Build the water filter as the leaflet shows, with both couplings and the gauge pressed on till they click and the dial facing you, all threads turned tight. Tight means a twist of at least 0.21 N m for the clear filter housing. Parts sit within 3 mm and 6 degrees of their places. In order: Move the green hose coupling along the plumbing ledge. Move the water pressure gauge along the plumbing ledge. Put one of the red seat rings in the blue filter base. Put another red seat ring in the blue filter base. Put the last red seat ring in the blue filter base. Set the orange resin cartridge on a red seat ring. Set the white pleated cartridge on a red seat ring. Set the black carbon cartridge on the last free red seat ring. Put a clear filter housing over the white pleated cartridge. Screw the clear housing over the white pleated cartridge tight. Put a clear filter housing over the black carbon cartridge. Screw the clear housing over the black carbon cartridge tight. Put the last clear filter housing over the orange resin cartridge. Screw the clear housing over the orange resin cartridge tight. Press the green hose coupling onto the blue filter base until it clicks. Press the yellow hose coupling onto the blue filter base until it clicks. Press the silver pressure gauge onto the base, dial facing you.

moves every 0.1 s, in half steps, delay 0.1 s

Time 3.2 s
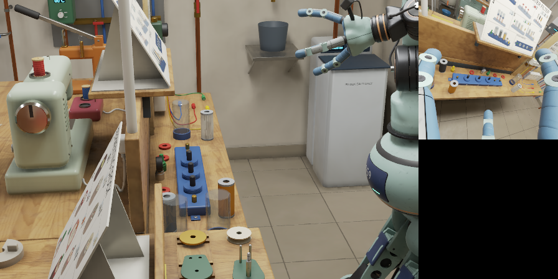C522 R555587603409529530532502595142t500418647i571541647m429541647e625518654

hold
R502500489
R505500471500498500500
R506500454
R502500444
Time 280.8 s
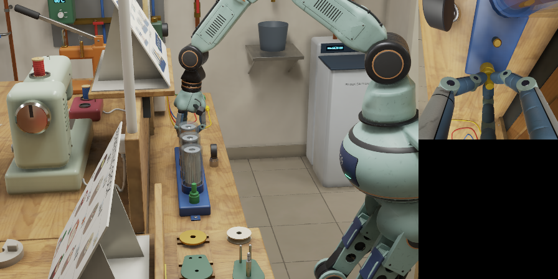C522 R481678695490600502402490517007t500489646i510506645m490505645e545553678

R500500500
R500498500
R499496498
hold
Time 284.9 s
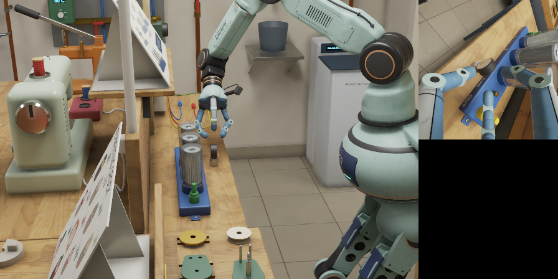C522 R501672689501564423415461466044t500470647i526515647m474515647e546566704

hold
R496514486499498498500
R492526469499494498500
R494534461
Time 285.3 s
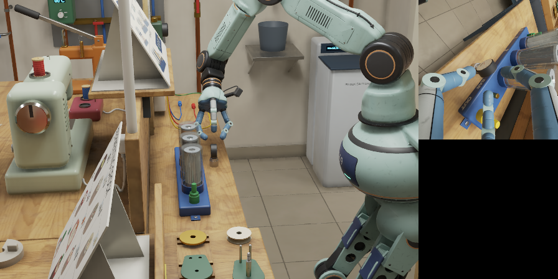C522 R500675685504564423415462464044t500470647i526515647m474515647e544568703

R499534461
R502530466
R501520476
R501510487
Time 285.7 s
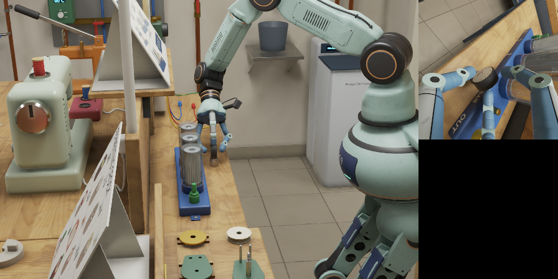C522 R500681679504564423415462464044t500470647i526515647m474515647e541571700

R500504496500498500500
hold
R500500500
hold
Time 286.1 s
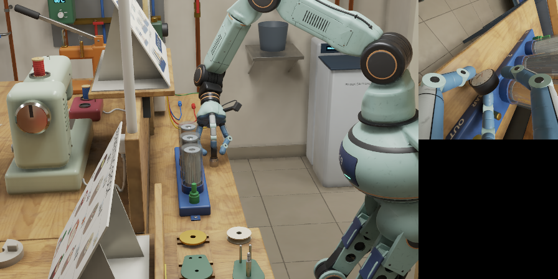C522 R500681678505564423415462463044t500470647i526515647m474515647e541571700

Rt500513500i489493500m511494500
hold
Rt500513500i489493500m511494500
Rt500507499i494496499m506496499
Rt500503498i494496496m504498497
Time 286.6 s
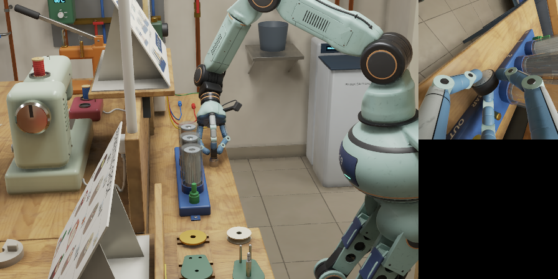C522 R500681678505564423415462463022t500482648i518511648m484509647e541571700

Rt500506496i489493493m508495494
Rt500507495i488493492m510494493
Ri489493494m508495495
Ri490494495m508496496
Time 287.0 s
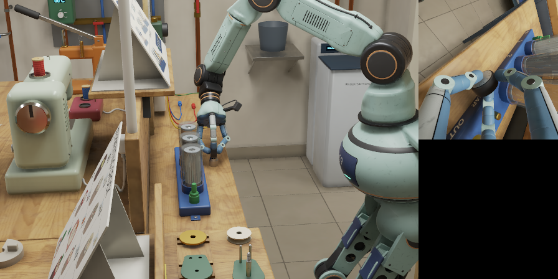C522 R500681678505564423415462463019t500482646i516510646m486508645e541571700

hold
hold
hold
R500480500
R498458501
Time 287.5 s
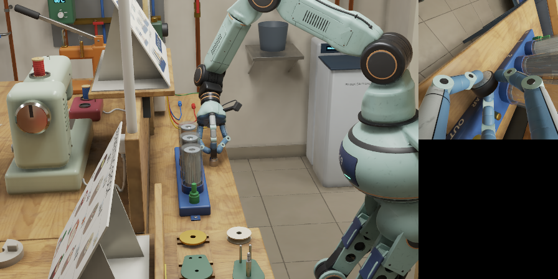C522 R500681678505564423415462463019t500482646i516509646m486508645e541570700

R483446504499500503500
R467446507496498505500t500508497i491494495m508495496
R446460515494496506500t500509496i489493494m510494495
R434476518494496506500t500510495i488492493m511493494
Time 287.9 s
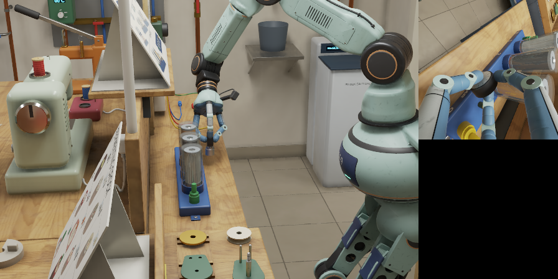C522 R495670680504563422417459463019t500483646i515509645m486508645e542567699

R438492514496496505500t500511495i487492493m512492494
R453500504496498505500
R471502499
hold
